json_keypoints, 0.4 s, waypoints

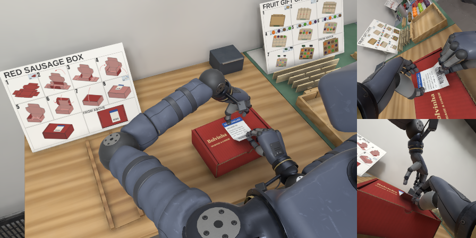R 425 -69 101, 81 7 -58, 58 -5 81, 0, tips 16 42 124, 17 52 125, 6 45 63, -10 42 56, -22 42 51. L 500 -57 126, -1 0 -100, -28 96 0, 49, tips 15 -15 124, 21 -79 125, 4 -79 125, -12 -80 122, -27 -82 109. Base. Camera -54 317 832, 65 -20 -74, -34 -94 -4
{"right": {"points": [327.2, -77.6, 169.9, 419.0, -68.1, 92.5, 430.7, -69.2, 108.8], "thumb": [15.9, 41.6, 123.6], "index": [16.6, 52.3, 124.7], "middle": [6.2, 44.7, 62.8], "ring": [-10.5, 42.4, 56.1], "little": [-21.9, 41.5, 51.1]}, "left": {"points": [500.8, -57.4, 246.0, 490.3, -23.8, 126.2, 509.7, -90.3, 125.9], "thumb": [15.3, -14.9, 123.9], "index": [20.8, -79.0, 125.1], "middle": [4.0, -79.5, 125.0], "ring": [-12.1, -80.0, 122.0], "little": [-27.1, -81.7, 109.1]}, "base": [0.0, 0.0, 0.000]}

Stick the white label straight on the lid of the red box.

{"right": {"points": [326.9, -77.3, 170.1, 418.7, -67.9, 92.7, 430.3, -69.0, 109.0], "thumb": [17.6, 49.7, 120.7], "index": [17.8, 43.3, 121.0], "middle": [6.1, 44.6, 62.6], "ring": [-10.7, 42.6, 55.8], "little": [-21.2, 40.6, 51.7]}, "left": {"points": [499.9, -60.7, 224.5, 489.9, -27.5, 104.4, 509.4, -94.4, 104.6], "thumb": [15.4, -14.7, 123.9], "index": [20.8, -79.1, 125.1], "middle": [4.0, -79.9, 125.0], "ring": [-12.1, -79.8, 121.9], "little": [-27.1, -81.8, 109.1]}}
